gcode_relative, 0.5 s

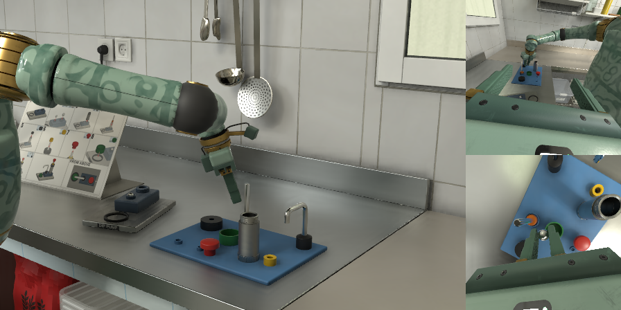R 495 -396 116, 20 -26 -94, -79 -61 0, 20. L 399 148 351, -5 -100 -7, -99 6 -12, 110. Base. Camera -638 -1153 546, 80 54 -24, 56 -83 1

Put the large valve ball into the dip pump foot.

T1 G91 G1 X-6.8 Y97.5 Z1.7 A0.2 B-0.3 C19.2 S16.3
